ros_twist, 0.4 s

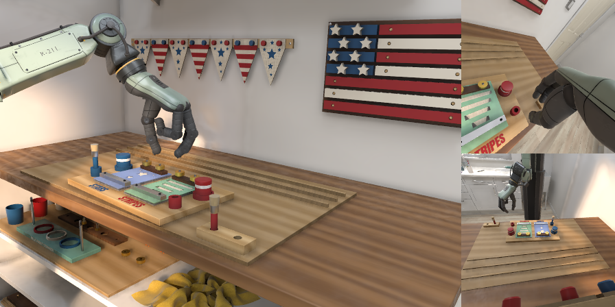R 473 11 171, 0 1 -100, 81 -58 -1, 32, tips 19 30 148, 31 81 150, 8 82 150, -13 48 80. Base. Camera 192 -825 380, 45 86 -24, 89 -45 2

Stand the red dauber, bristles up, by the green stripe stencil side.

twist: {linear: {x: 0.072, y: -0.226, z: -0.002}, angular: {x: 0.00, y: 0.00, z: 0.00}}
gripper: {position: 0.032}
thumb: {thumb_x: 0.000, thumb_y: 0.000, thumb_z: 0.000}
index: {index_x: 0.000, index_y: 0.000, index_z: 0.000}
middle: {middle_x: 0.000, middle_y: 0.000, middle_z: 0.000}
ring: {ring_x: 0.000, ring_y: 0.000, ring_z: 0.000}
cmd_vel: {linear: {x: 0.000, y: 0.000}, angular: {z: 0.000}}
